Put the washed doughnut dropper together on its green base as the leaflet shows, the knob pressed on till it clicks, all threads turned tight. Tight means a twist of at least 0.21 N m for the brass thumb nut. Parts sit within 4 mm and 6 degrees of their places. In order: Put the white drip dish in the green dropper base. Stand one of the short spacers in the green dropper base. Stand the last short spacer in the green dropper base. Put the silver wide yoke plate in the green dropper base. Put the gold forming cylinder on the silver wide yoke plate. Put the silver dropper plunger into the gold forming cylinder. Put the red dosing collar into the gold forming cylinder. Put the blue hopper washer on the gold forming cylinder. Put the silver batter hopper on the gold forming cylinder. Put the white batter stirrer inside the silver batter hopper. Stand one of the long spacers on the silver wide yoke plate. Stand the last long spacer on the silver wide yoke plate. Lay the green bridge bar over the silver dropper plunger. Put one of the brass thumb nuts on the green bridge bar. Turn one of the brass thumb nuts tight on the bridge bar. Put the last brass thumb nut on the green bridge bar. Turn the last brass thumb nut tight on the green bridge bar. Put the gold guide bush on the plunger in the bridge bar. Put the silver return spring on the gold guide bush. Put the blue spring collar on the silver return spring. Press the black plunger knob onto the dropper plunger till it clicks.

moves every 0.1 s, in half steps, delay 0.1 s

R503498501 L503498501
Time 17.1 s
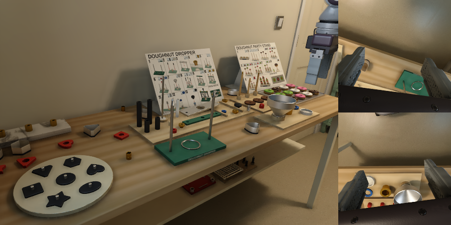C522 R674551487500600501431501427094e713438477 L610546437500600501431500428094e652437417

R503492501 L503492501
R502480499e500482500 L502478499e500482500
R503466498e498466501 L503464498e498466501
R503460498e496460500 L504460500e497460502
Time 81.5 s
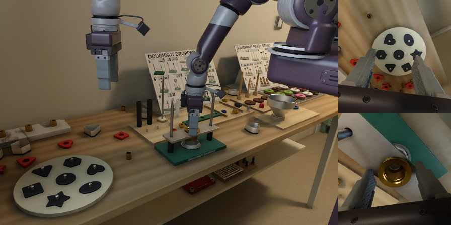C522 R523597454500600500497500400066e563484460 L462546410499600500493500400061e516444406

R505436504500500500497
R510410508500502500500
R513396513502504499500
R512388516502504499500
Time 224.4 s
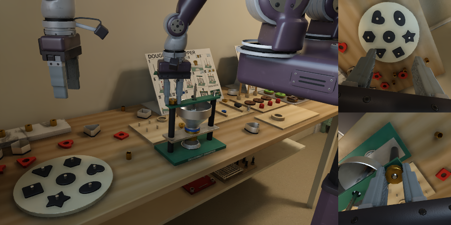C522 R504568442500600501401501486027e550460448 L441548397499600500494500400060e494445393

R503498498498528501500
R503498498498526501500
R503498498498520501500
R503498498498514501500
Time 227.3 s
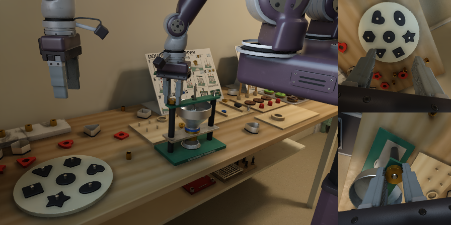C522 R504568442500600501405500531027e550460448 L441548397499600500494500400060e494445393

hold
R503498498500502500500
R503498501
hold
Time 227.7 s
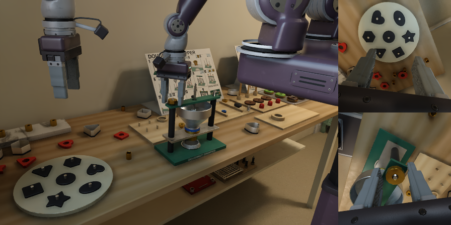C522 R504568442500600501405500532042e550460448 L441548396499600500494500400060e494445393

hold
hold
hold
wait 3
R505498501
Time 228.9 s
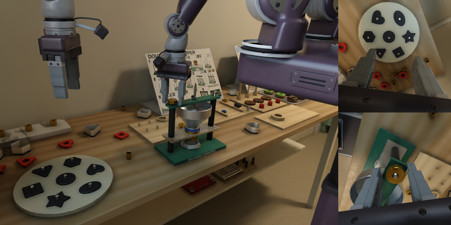C522 R505568442500600501405500532042e550459448 L441548397499600500494500400060e494445393

R511474540
R517498567500500500503
R522514590
R524518608500502500500
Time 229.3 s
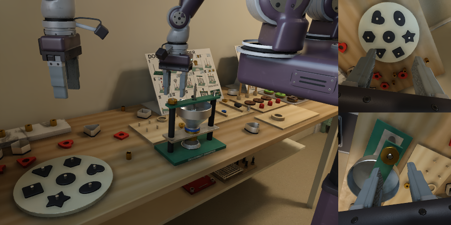C522 R507564451500600500405500532044e552455454 L441548396499600500494500400060e494445393

R526518615
R529518616503502501500
R529520616503504501500
R526520615
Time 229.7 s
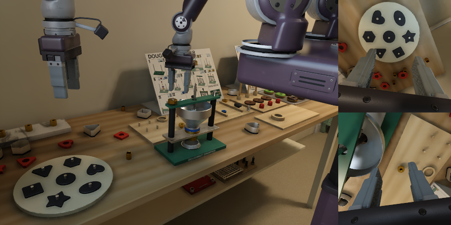C522 R511568475500600500406500534045e553456469 L440548397499600500494500400060e494445393

R527520617502502499503
R532520617502502499504
R537520614
R545518611
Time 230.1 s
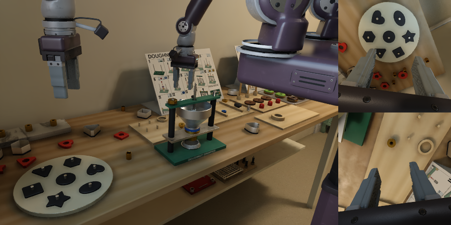C522 R517573501501600499407501536049e555461485 L441548397499600500494500400060e494445393

R554520608
R559520604
R568522599503500501503
R576522594
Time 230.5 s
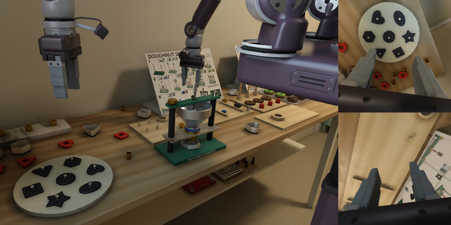C522 R527578525501600499407501536049e561466500 L441548397499600500494500400060e494445393

R582520588
R586520583
R590522581502502499500
R591522580
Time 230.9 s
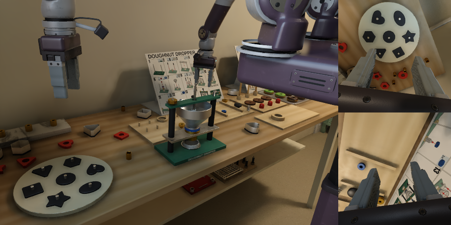C522 R544582544500600500407500536052e571470513 L441548397499600500494500400060e494445393

R591520580503500501503
R588520580
R585520574502500499500
R577522568
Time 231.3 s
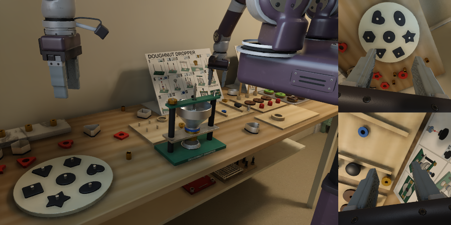C522 R563587562500600500407500536055e584477524 L441548397499600500494500400060e494445393

R561532554502498499500
R544542537
R523544519
R509540506
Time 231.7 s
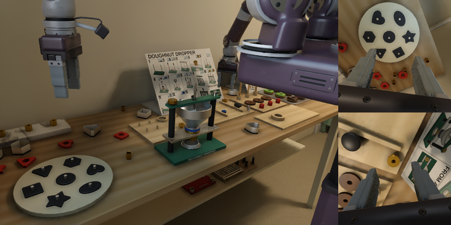C522 R576594574500600499407500536055e592487530 L441547397499600500494500400060e494445393

R501524502
R500506500
hold
hold
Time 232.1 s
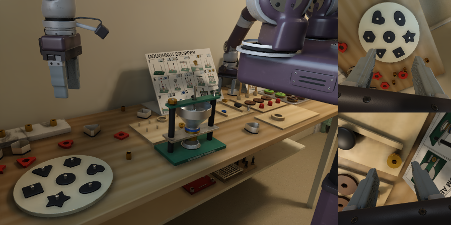C522 R577600576500600500407500536055e593493531 L441548397499600500494500400060e494445393

hold
hold
R499498498
hold
hold
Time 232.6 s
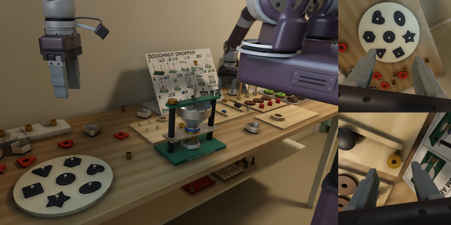C522 R577600575500600500407500536055e593493531 L441548397499600500494500400060e494445393

hold
R501520497500500500494
R501540497500500500491
R502546499
R502542499
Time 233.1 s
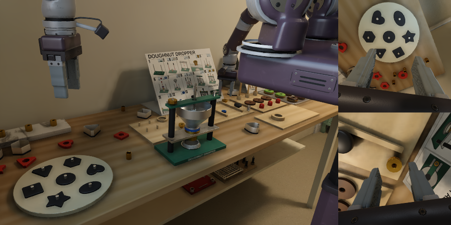C522 R577605575501600500407501536046e593497531 L441548397499600500494500400060e494445393

R502532499
R502522499
R502510499
hold
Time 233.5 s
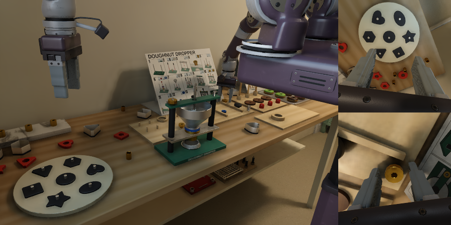C522 R577612576501600500407501536046e593506530 L441547397499600500494500400060e494445393

hold
R502498499500498500500
R502498499500498500478
hold
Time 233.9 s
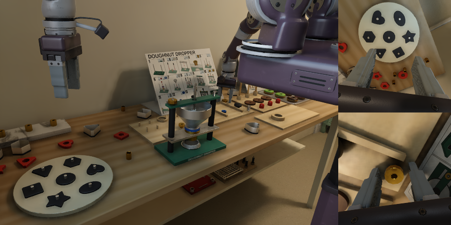C522 R577613575501600500406501535046e593506530 L441548397499600500494500400060e494445393

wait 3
R502498499500500500495
hold
hold
R501474497500496500500
R498450492500488500500
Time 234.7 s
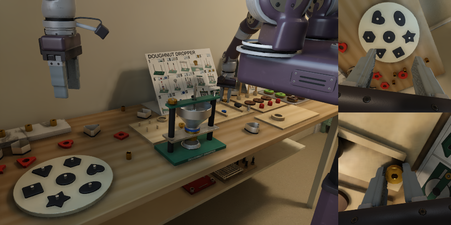C522 R577613576501600500406501535027e593506530 L441548397499600500494500400060e494445393

R492440472500468500500
R486438450500448500500
R480448433499432498500
R476460423497422499500
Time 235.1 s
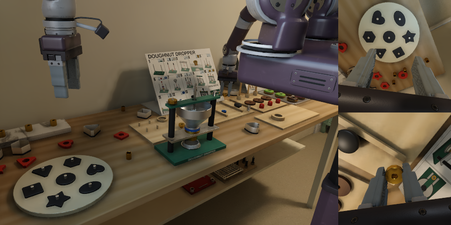C522 R575601570500600501401500512027e591490529 L441547397499600500494500400060e494445393

R474466420497418499500
R474466420497416499500
R474466420497414499500
R475466417498414501500
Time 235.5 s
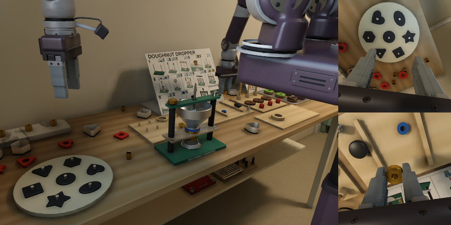C522 R569594553500600501412501453027e585476522 L441548397499600500494500400060e494445393

R475466417498412501500
R476466419499412498500
R476468419499410498500
R474468420497408499500
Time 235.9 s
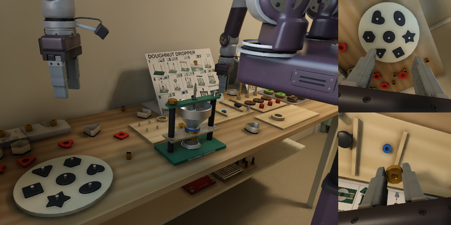C522 R564587535500600501459501409027e579466513 L441548397499600500494500400060e494445393

R474466420498408501500
R476466419498408501500
R476468419500406500500
R476468419499402498500
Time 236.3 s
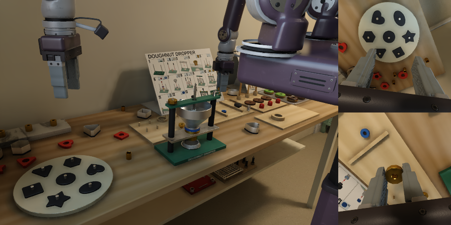C522 R558580518500600501527501404027e574457502 L441548397499600500494500400060e494445393

R474466420497402499500
R474466420497402499500
R475468421498400501500
R475468421498400501500
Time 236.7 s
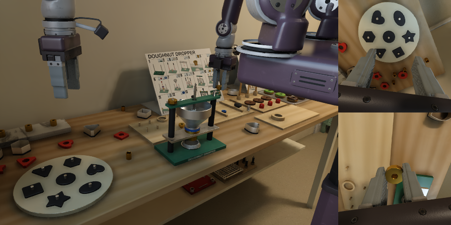C522 R552573500501600501585500447027e570450488 L441548397499600500494500400060e494445393

R475466421498400501500
R474466420497400499500
R475468421497402499500
R478470426498408501500
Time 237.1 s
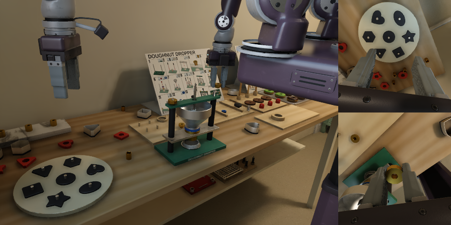C522 R547566483500600501598499519027e568444475 L441548397499600500494500400060e494445393

R482472436498420501500
R485478448498434501500
R491496466497456499500
R495512480499474498500
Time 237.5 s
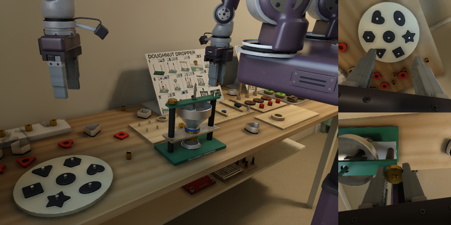C522 R542560469500600501569499572027e569440465 L441548397499600500494500400060e494445393

R499510491500488500500
R501502497
hold
hold
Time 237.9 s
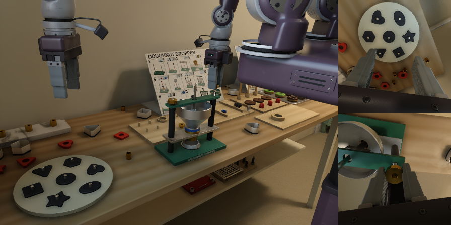C522 R541562466500600501560499580027e567441463 L440548397499600500494500400060e494445393

hold
hold
R503498501
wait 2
R505500501
R505504501
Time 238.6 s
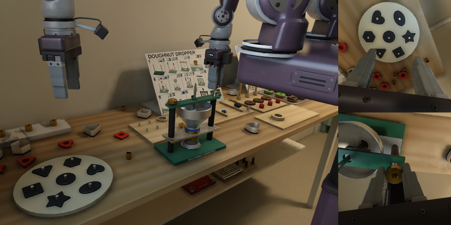C522 R541562466500600501560499580027e567441463 L441548397499600500494500400060e494445393

R504506500
R503506501
R503506501
hold
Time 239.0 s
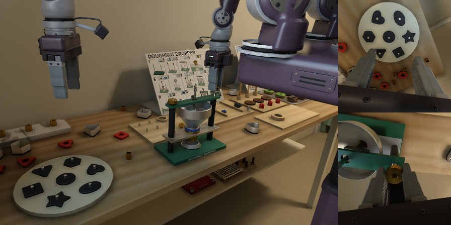C522 R541563466500600501560499580027e567442463 L441548397499600500494500400060e494445393

R503502501
R503502501
R502504499
R503506498
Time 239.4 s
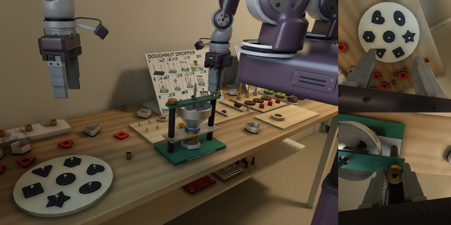C522 R541564466500600501560499580027e566443464 L441548397499600500494500400060e494445393

R504508500
R504508500
R504508500
R504508500
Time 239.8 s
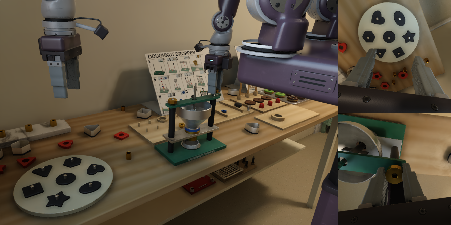C522 R541566466500600501560499580027e565444464 L441548397499600500494500400060e494445393

R504506500
R504498500
hold
hold
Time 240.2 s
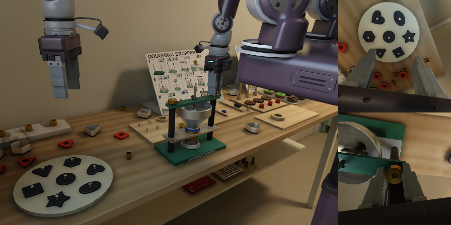C522 R541567466500600501560500580027e564445464 L441548397499600500494500400060e494445393

hold
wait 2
R504498500500546500508
R504498500500592500500
R504498500500608500500
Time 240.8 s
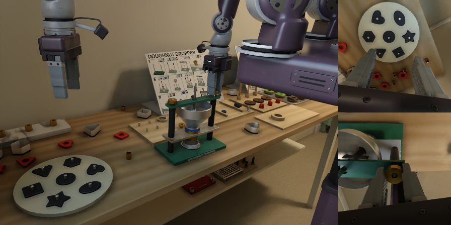C522 R541567466500600501577500563027e564445464 L441548397499600500494500400060e494445393

R506498499498610501500
R506498499498610501500
R506498499499610498500
R506498499499610498500
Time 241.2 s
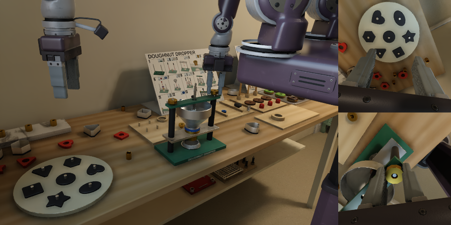C522 R541567466500600500599500486028e565445464 L440548397499600500494500400060e494445393

R506498499500610500500
R506498499499610498500
R506498499499610498500
R506498499500612500500
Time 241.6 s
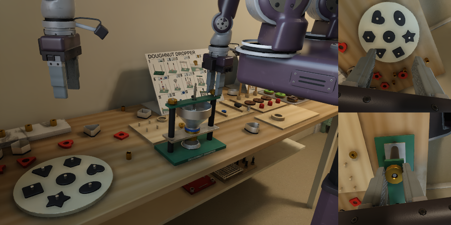C522 R541567466500600500556500417028e564445464 L440548397499600500494500400060e494445393

R506498499500610500500
R506498499499610498500
R506498499497610499500
R506500499498610501500
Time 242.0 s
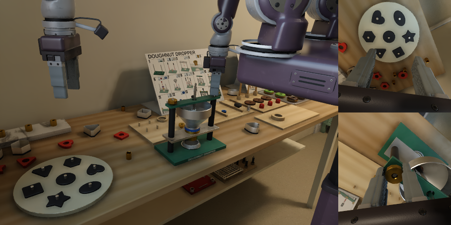C522 R541567466500600500476500403028e564445464 L440548397499600500494500400060e494445393

R506500499500610500500
R506500499499610498500
R506500499499610498500
R506500499500610500500
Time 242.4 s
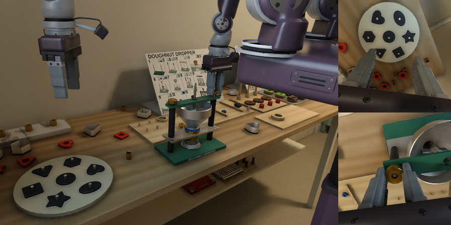C522 R541567466500600500412500452028e564445464 L441548397499600500494500400060e494445393

R506500499500612500500
R506500499500610500500
R506498499500610500500
R506498499498610501500
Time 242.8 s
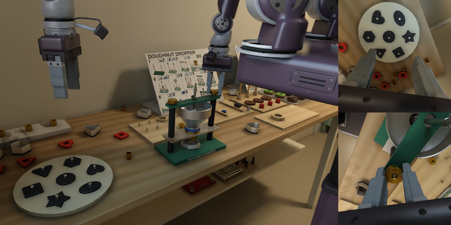C522 R541567466500600501406500533028e564445464 L441548397499600500494500400060e494445393

R506500499498610501500
R506500499500610500500
R506500499499604498510
R506500499499564498500
